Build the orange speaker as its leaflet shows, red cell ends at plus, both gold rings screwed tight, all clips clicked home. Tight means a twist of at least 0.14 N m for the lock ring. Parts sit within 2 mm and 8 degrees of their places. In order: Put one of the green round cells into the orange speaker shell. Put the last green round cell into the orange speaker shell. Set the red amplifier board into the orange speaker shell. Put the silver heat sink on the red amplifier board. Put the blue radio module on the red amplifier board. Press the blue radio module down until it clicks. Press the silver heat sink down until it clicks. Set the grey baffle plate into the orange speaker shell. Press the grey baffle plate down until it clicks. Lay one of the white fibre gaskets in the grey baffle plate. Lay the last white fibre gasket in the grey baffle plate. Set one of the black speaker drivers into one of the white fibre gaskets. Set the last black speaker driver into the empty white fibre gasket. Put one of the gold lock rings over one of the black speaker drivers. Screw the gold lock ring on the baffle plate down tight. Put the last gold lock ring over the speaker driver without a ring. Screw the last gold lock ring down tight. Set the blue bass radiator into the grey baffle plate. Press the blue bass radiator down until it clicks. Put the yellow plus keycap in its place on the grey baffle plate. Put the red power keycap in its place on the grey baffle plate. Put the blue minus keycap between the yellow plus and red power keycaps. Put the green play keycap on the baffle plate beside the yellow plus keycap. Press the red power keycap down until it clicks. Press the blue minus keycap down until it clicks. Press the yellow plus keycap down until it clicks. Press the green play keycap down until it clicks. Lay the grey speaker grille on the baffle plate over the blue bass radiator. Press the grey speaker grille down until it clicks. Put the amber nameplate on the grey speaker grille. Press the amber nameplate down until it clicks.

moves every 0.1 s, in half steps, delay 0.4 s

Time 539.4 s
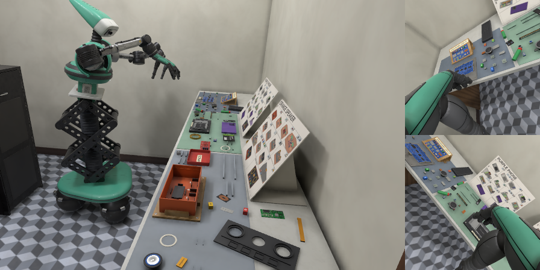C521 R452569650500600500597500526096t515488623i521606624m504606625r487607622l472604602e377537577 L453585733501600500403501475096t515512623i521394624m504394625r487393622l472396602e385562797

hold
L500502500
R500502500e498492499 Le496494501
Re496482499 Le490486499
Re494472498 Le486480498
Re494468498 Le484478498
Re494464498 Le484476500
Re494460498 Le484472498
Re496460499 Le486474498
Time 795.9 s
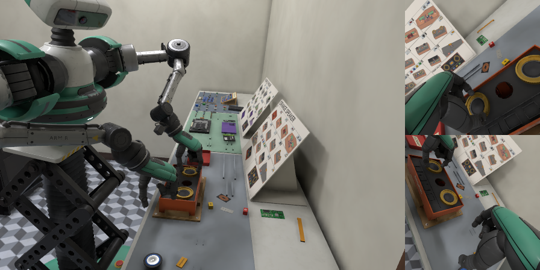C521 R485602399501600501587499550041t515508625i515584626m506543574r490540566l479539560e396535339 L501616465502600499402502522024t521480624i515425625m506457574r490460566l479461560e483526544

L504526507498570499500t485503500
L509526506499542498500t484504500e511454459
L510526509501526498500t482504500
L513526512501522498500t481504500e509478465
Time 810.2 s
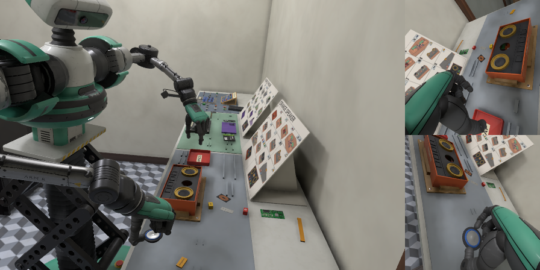C521 R484613378501600500576500566025t516519607i517574608m506545563r490542556l478542551e390537339 L504603502500600500437500578041t515491625i515415626m506457574r490460566l479461560e441536589

R526498619500498500500e591474510
R526498617500498500500
R523500620
R526500619502498499500
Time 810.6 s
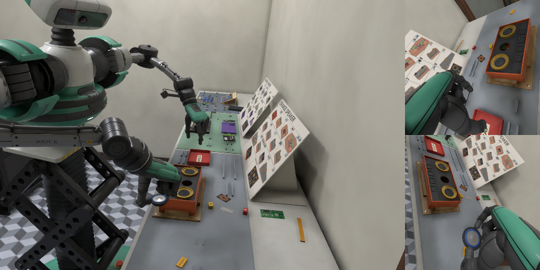C521 R487595392501600501575499566025t516519607i517574608m506545563r490543556l478542551e394535339 L503603502500600500437500578041t515491625i515415626m506457574r490460566l479461560e441536589

R526498619502498499500e605480547
R526498617
R524514610500498500500
R521542597
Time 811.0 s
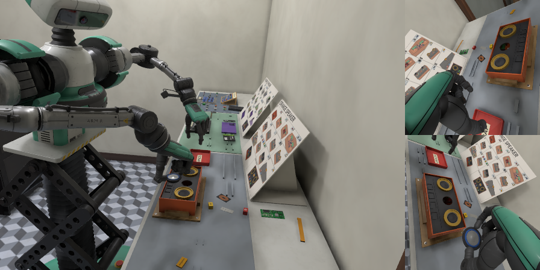C521 R492595416500600500574500567025t516519607i517574608m506545563r490543556l478542551e415531343 L503603502500600500437500578041t515491625i515415626m506457574r490460566l479461560e441536589

R515566568
R506582531e535538530
R501582504
R499568498
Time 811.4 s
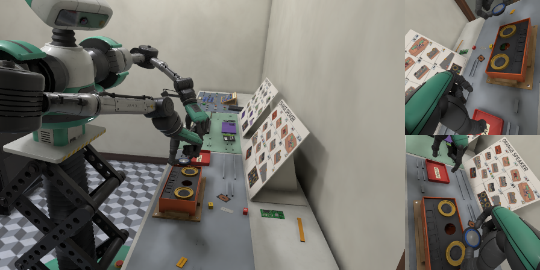C521 R497596441499600500573500569025t516519607i517574608m506545563r490543556l478542551e437528354 L503603502500600500437500578041t515491625i515415626m506457574r490460566l479461560e441536589

R499546498
hold
R501504498
hold
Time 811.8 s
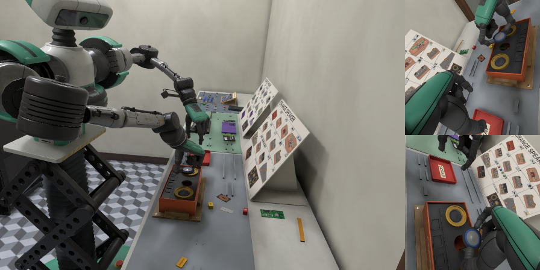C521 R500612450499600500573501569025t516519607i517574608m506545563r490543556l478542551e446535362 L504603502500600500437500578041t515491625i515415626m506457574r490460566l479461560e441536589

hold
R500510500501500498500
R498518499
R498520499
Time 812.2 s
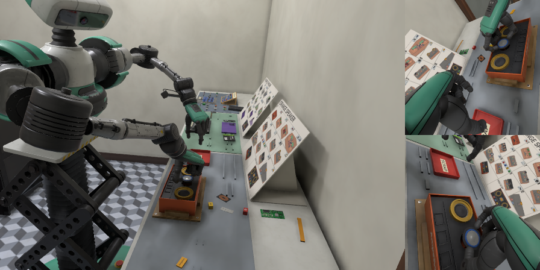C521 R499618450500600501573500569025t516519607i517574608m506545563r490543556l478542551e446538362 L503603502500600500437500578041t515491625i515415626m506457574r490460566l479461560e441536589

R501514498
hold
hold
hold
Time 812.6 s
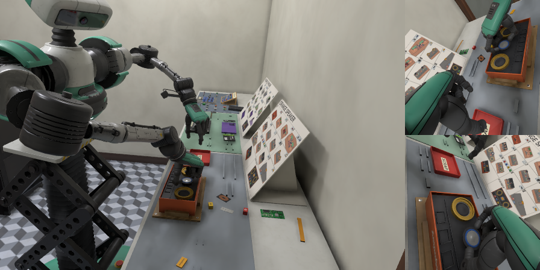C521 R499620450500600501573499569025t516519607i517574608m506545563r490543556l478542551e446540362 L503603502500600500437500578041t515491625i515415626m506457574r490460566l479461560e441536589

Rt500503499i500496499
Rt500501500i500499500
Rt499499500i500501500
Rt498498500i500502500
Rt498497501i500503500
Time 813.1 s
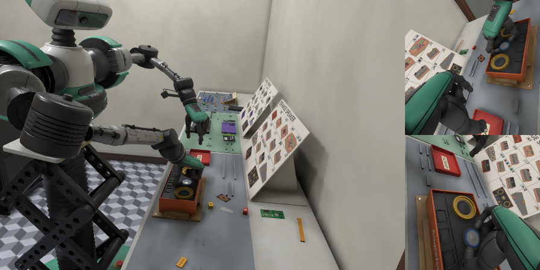C521 R499621450500600501573499569025t517519607i516574608m506545563r490543556l478542551e446541362 L503603502500600500437500578041t515491625i515415626m506457574r490460566l479461560e441536589

Rt501498500
Rt501499500i500502500m500499504r500498504l500498502
Rm500499505
R500486500m500499506r500499504l501498503
R500464500m500500506r500499504l501498503
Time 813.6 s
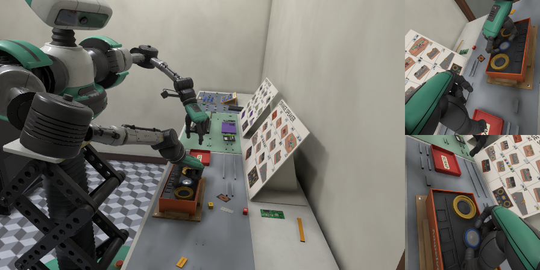C521 R499622450500600501573499569028t515518607i516576608m506545563r490543556l478542551e446541362 L503603502500600500437500578041t515491625i515415626m506457574r490460566l479461560e441536589

R500444500m500500505r500499505l501500504e495464495
R499434502t500499500m500500504r500499505l500500504e495458495
R499444502m500500503r500500502e495464495
R498474501r500500502l500500502e497488497
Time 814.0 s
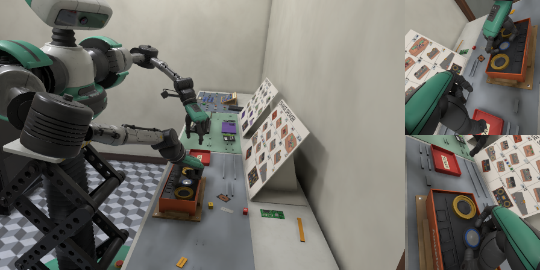C521 R499621450500600501573499569029t516517607i516577608m506543567r490541560l478540553e446541362 L503603502500600500437500578041t515491625i515415626m506457574r490460566l479461560e441536589

R500492500e498500499
hold
hold
hold
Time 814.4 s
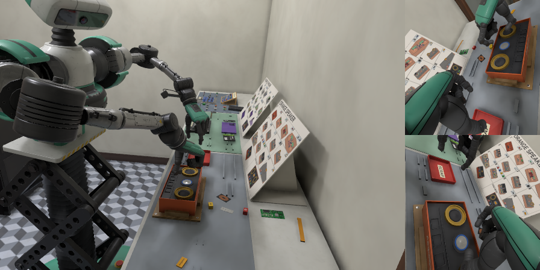C521 R500610450501600501573499569029t516516607i516577608m506543573r490540565l479539558e445533361 L503603502500600500437500578041t515491625i515415626m506457574r490460566l479461560e441536589

Ri499501500
Rt514507503i499508504m500500506r500500501l500500501
Rt538525502i501530507m498510531r499500517l501498505
Rt551546491i504548501m497553551r496527548l497507529
Rt540561475i509553487m498597530r491578547l487542544
